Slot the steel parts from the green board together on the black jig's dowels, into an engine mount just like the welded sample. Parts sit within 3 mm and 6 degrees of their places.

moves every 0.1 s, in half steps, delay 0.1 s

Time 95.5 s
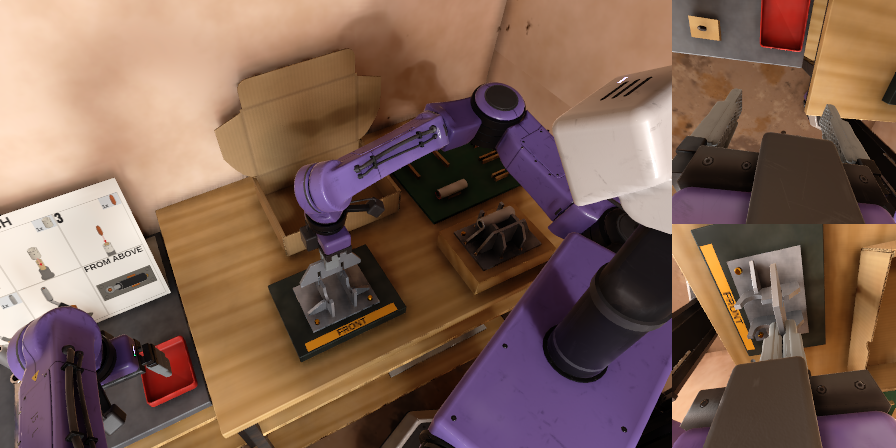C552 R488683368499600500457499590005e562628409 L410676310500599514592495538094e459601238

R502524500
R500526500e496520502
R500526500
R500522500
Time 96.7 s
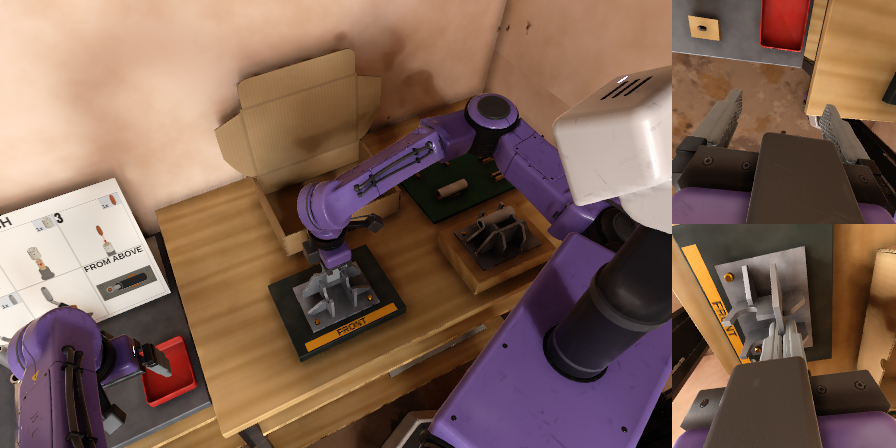C552 R488694368499600500457499590005e561635410 L410676310500599514592495538094e459601238

R502520500
hold
hold
hold
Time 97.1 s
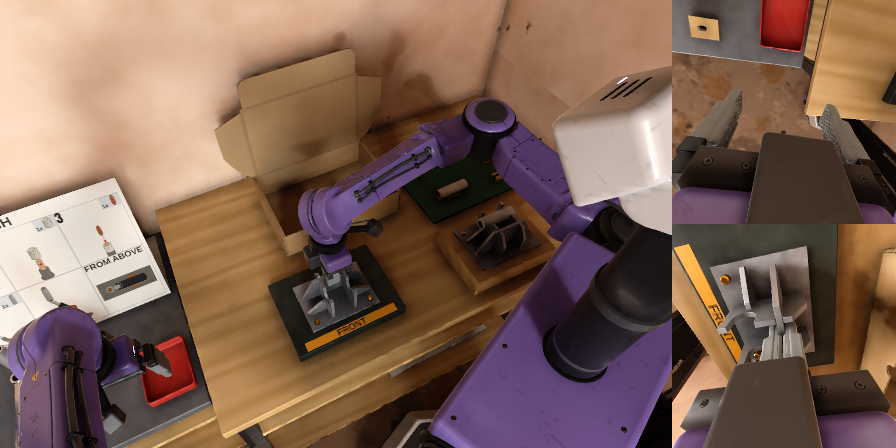C552 R488697368500600500457499590005e561637410 L410676310500599514592495538094e459601238

R500502500500500500513
hold
hold
hold
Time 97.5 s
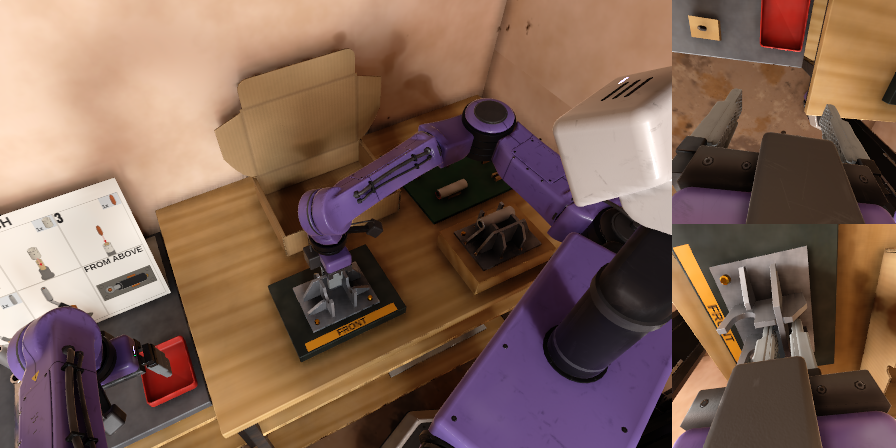C552 R488698368500600500457499590018e561637410 L410676310499599514592495538094e459601238

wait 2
R500488500
R502474500
R504448504
R512430510
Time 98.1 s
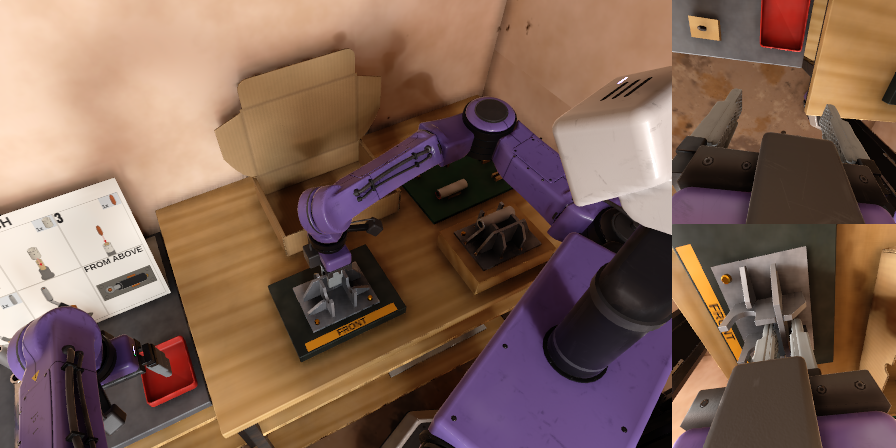C552 R488696368500600500457499590018e561637410 L410676310500599514592495538094e459601238

R536430534e544466519
R565444561500500500510e580476535
R589470583e605498545
R605492597500498498515e621510546
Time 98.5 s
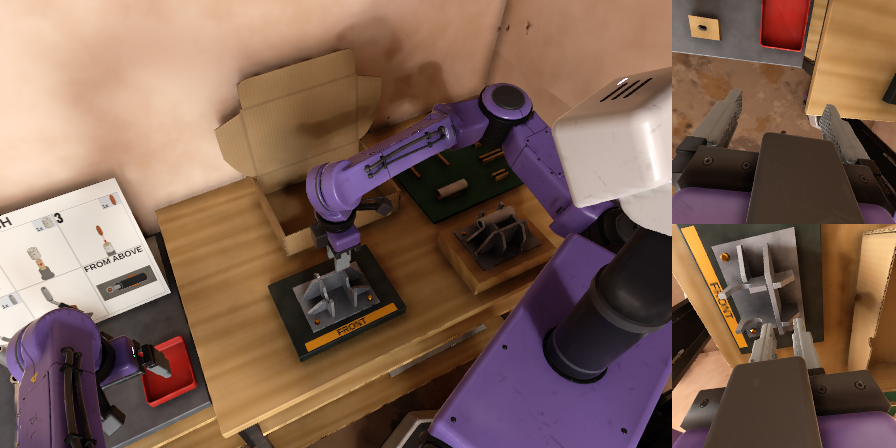C552 R493685374499600501457499590029e566631412 L410676310500599514592495538094e459601238

R609508601e629518540
R611516601500498498509e638524532
R609518599e638528522
R609520599e634526510
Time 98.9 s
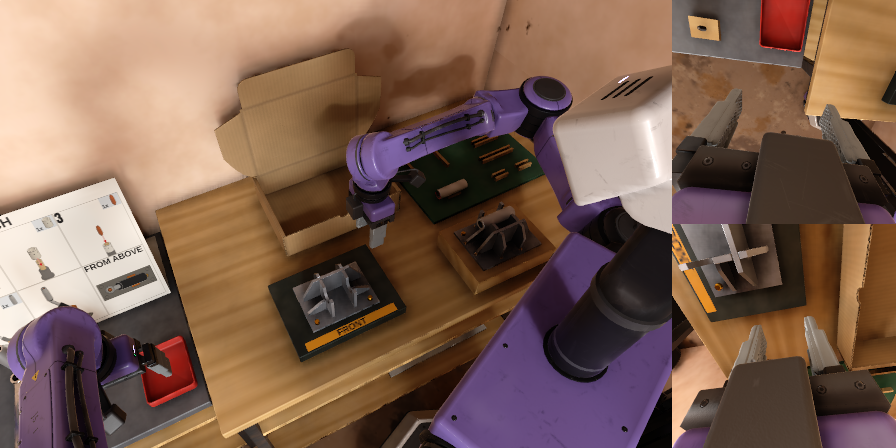C552 R510686389499600500457499590047e586633419 L410676310500599514592495538094e459601238

R611520601e634530500
R611522603
R611520603
R611520601
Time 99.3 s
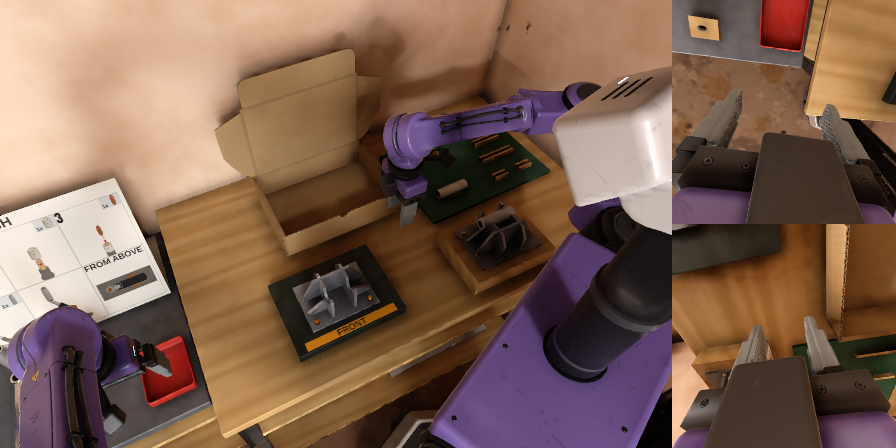C552 R527689405499600500456499590047e607638420 L410676310500599514592495538094e459601238

R611520601
R611522601500498498500
R609522601
R609526599
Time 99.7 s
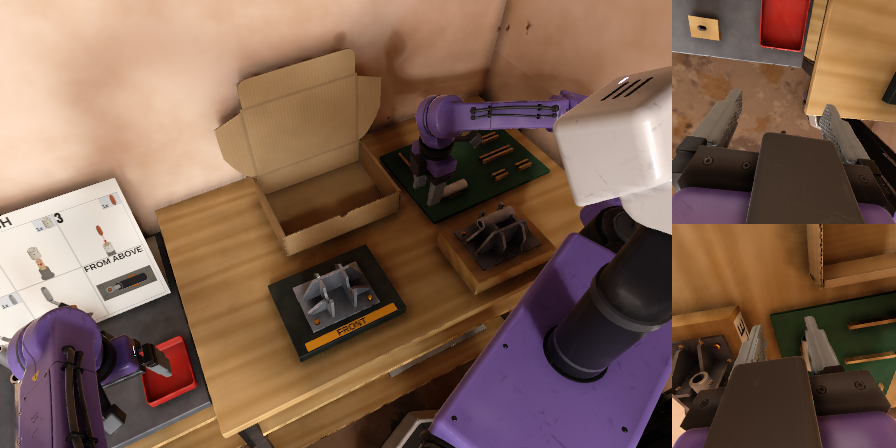C552 R544692421499600500456500590047e626640415 L410676310500599514592495538094e459601238

R601530593
R589536581
R561540557
R534540530
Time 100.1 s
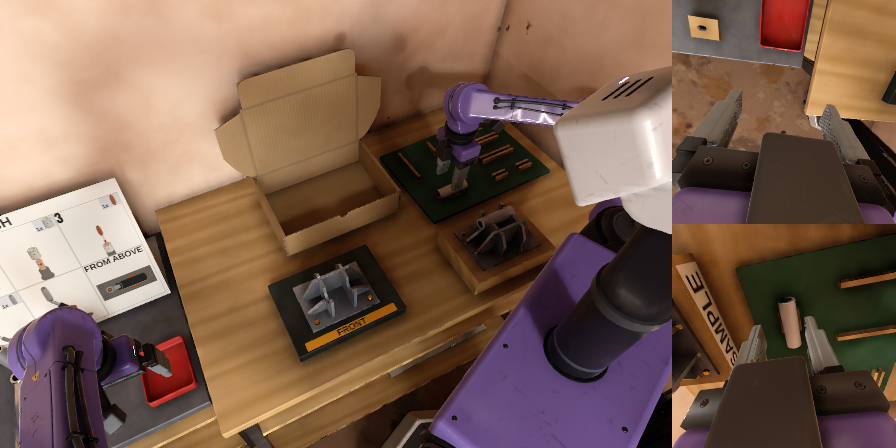C552 R559697435499600500455500590047e638643409 L410676310500599514592495538094e459601238

R512530512
hold
hold
hold
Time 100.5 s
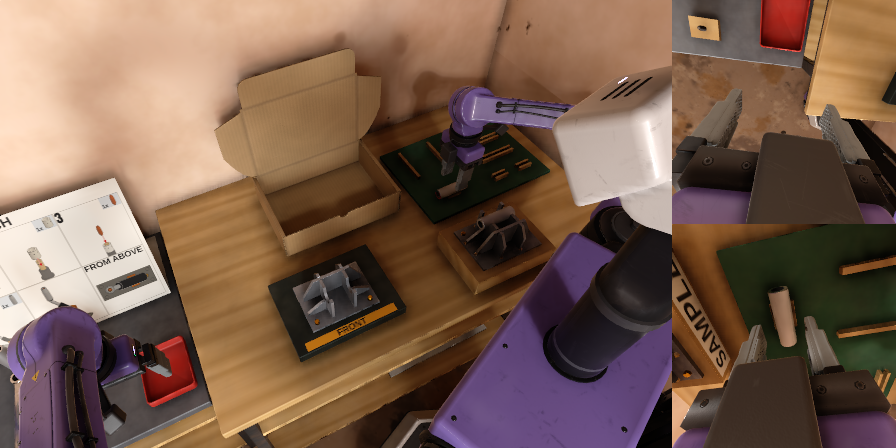C552 R562701438500600500456500590047e640643407 L410676310500599514592495538094e459601238

hold
R500514498
R500528498500500500494
R500542498
R502544500500500500493
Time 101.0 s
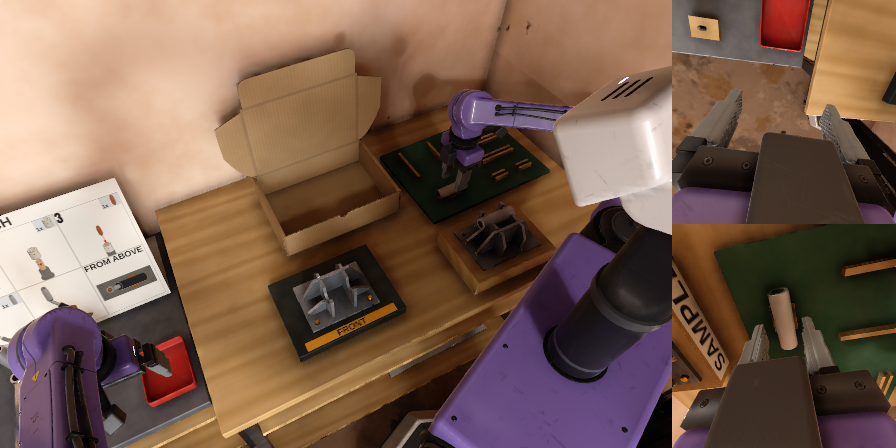C552 R562704438500600500455500590041e640644407 L410676310499599514592495538094e459601238

R502538500
R500528500
hold
hold
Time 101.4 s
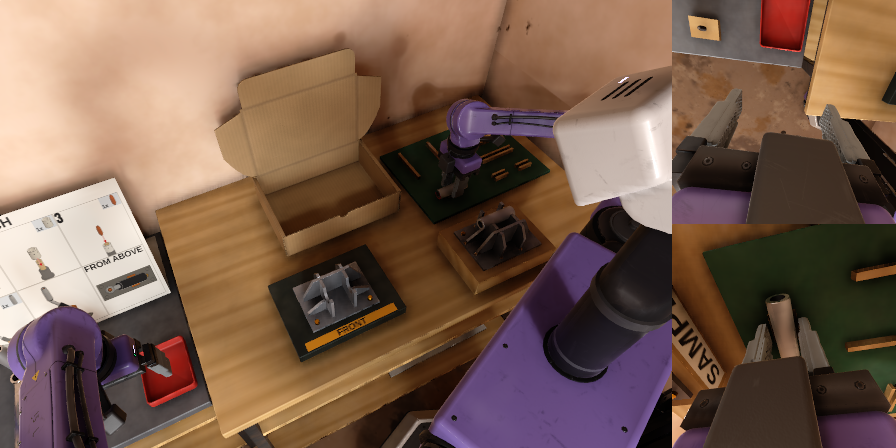C552 R562709438500600500456500590034e640644408 L410676310499599514592495538094e459601238

R500502500
hold
hold
R500500500500500500466
hold
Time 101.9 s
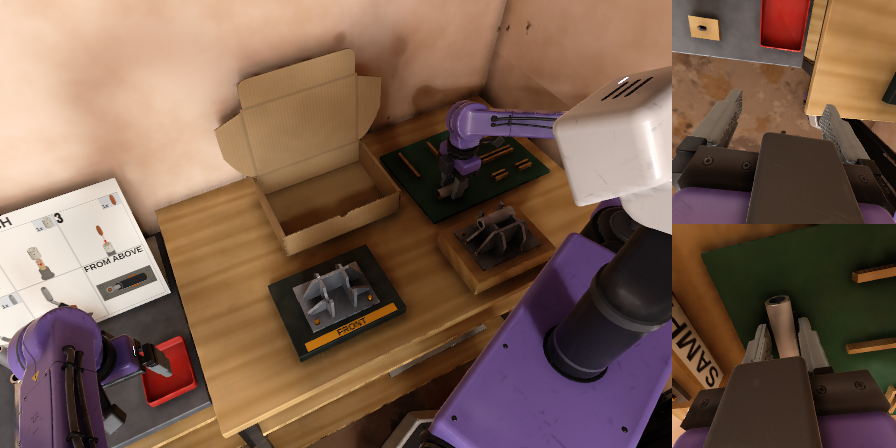C552 R562710438500600500456500590034e639644408 L410676310499599514592495538094e459601238

hold
hold
R500500500
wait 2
R500490500
R500478498
R496458494
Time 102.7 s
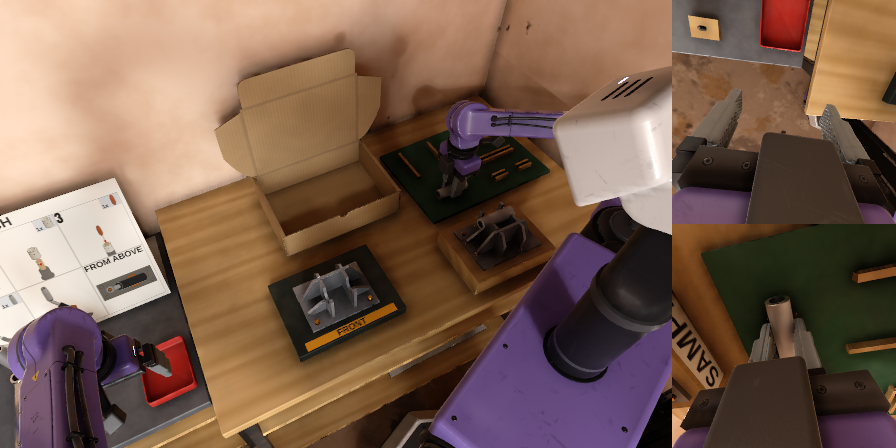C552 R562710438500600500456500590024e639644408 L410676310499599514592495538094e459601238

R488442486
R466434462
R441436435
R421448413
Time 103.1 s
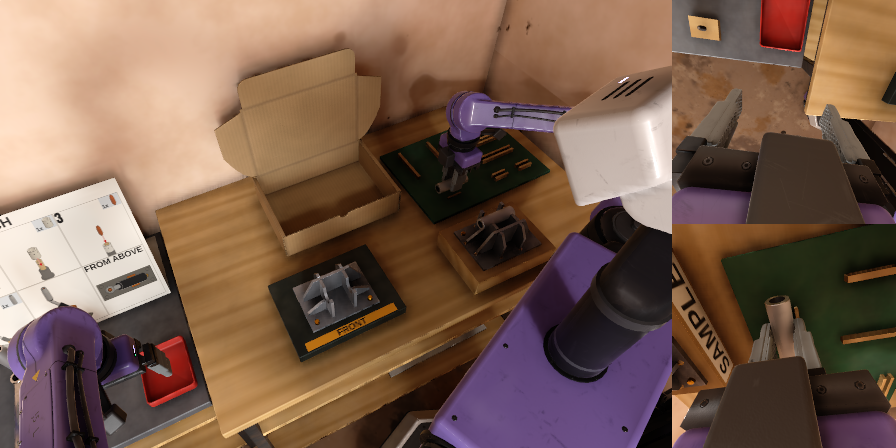C552 R560703436500600500456500590024e639643408 L410676311499599514592495538094e459601238

R409458401e438490537
R405464397e427490539
R405470393e413492539
R405470391498502500500
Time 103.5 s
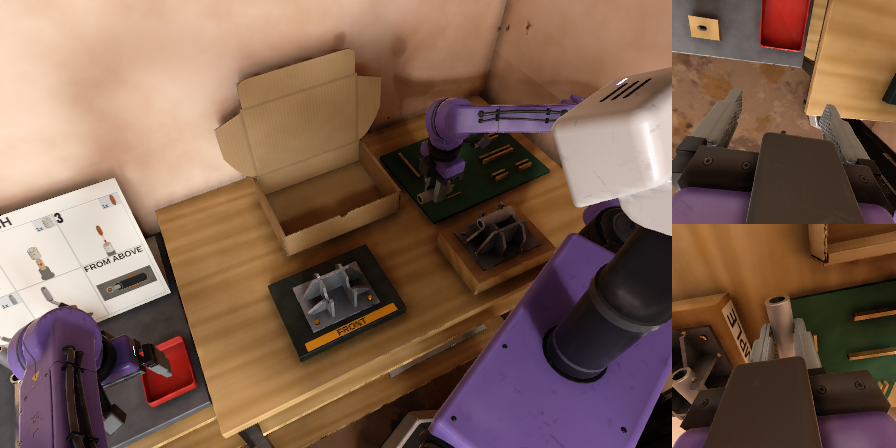C552 R545695420500600500456500590024e631642413 L410676310499599514592495538094e460601238

R405472391
R403472391
R403472393e380472520
R403472393e378474514
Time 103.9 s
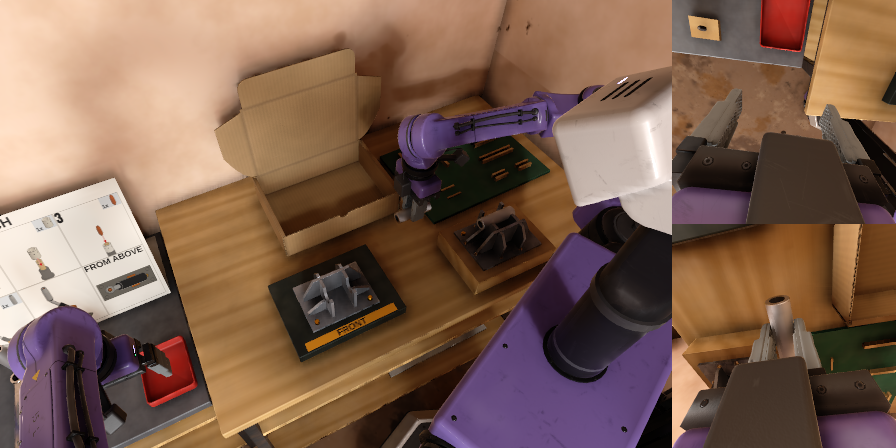C552 R530690403501600500456500590024e615639418 L410676311499599514592495538094e459601238

R405472393e374472504
R405472393e370470494
R403472393e370468484
R403472393500502502500e366468472
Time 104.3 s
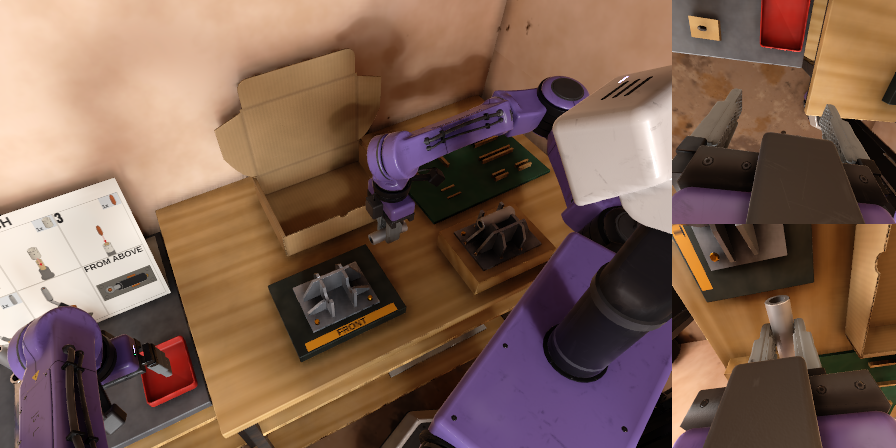C552 R516686386501600500457500590024e595634420 L410676311499599514592495538094e459601238

R403474393e370466462
R403478393e375472454
R407488397e383480448
R425506415e405498455
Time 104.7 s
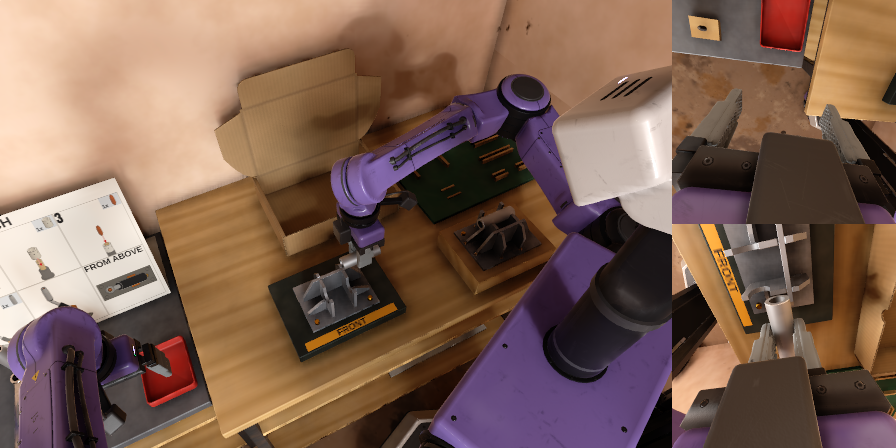C552 R501683370501600500457500590024e574629415 L410676310499599514592495538094e459601238

R445526439e430510465
R468536468
R486536486
R496524498
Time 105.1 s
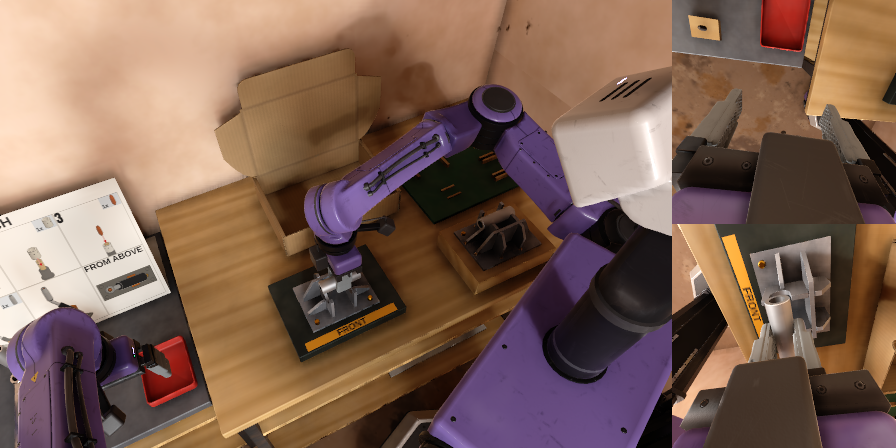C552 R492686360501600500457500590024e561629408 L410676310500599514592495538094e459601238

hold
hold
hold
R500500500
hold
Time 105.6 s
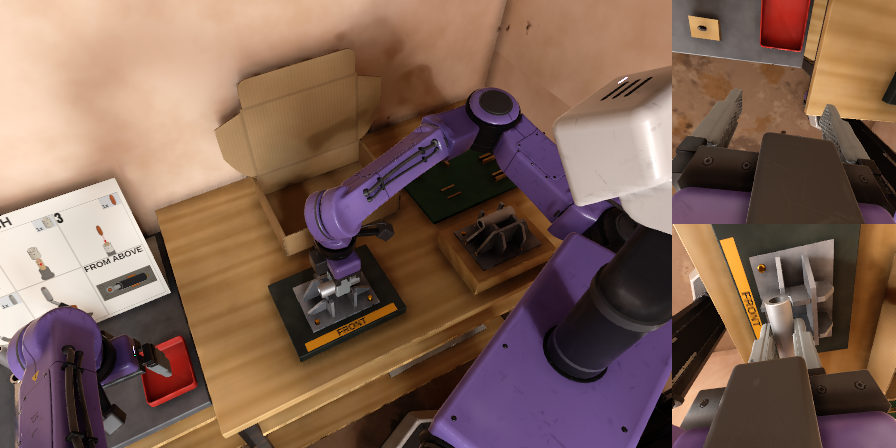C552 R492688360500600500457500590024e560631408 L410676310500599514592495538094e459601238

hold
R500506500
R500512500
R500522500
R500526500
R500528500
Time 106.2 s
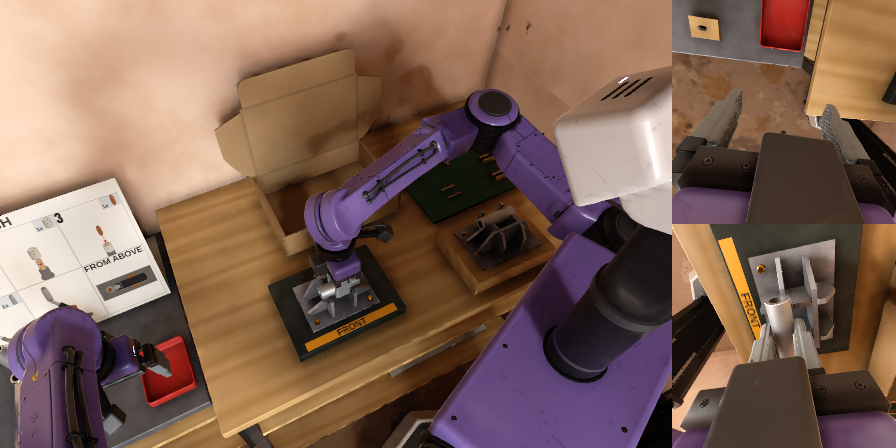C552 R492690360500600500457500590024e560631408 L410676310500599514592495538094e459601238

R502526500e498520502
R502522500
R502518500
R500514500
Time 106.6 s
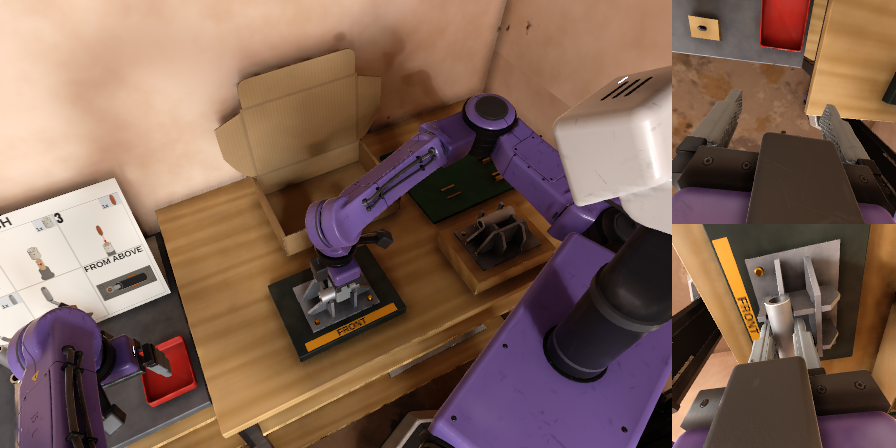C552 R492694360500600500457500590024e560634409 L410676310500599514592495538094e459601238

R500512500
R500508500
hold
hold
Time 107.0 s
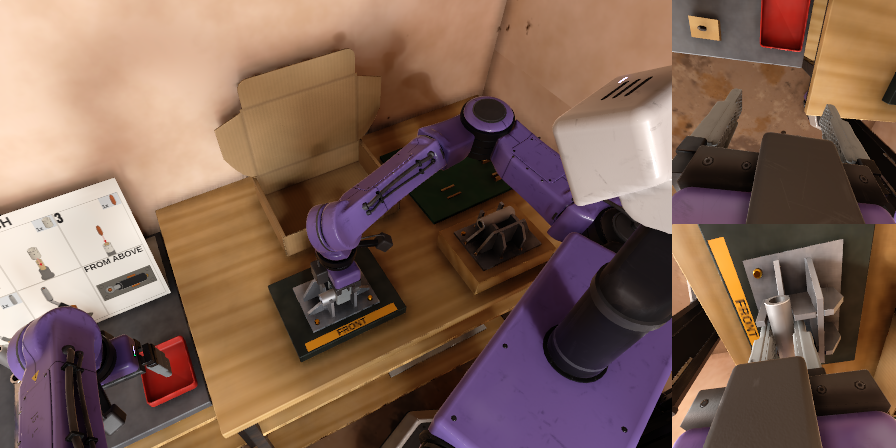C552 R492697360500600500457500590024e559635409 L410676310499599514592495538094e459601238

R500504500500500500514
hold
R500502500
hold
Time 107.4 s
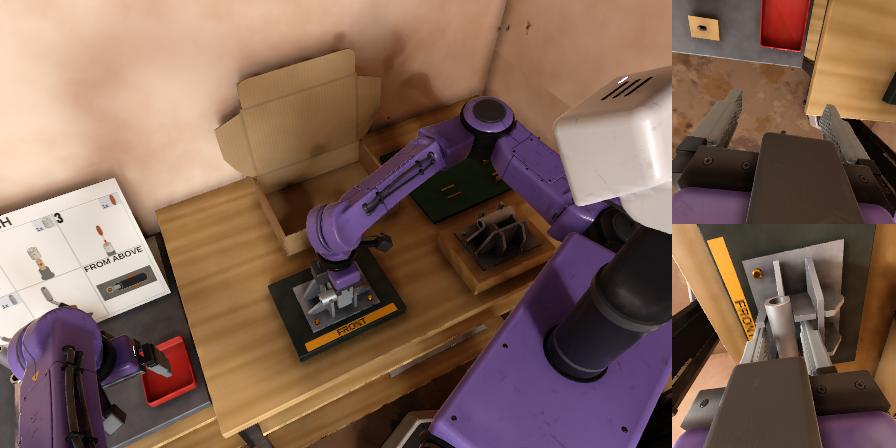C552 R492697360500600500457500590038e559636409 L410676310500599514592495538094e459601238

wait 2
R500490500
R500478500
R500458500
R502442500500500500514e508470500
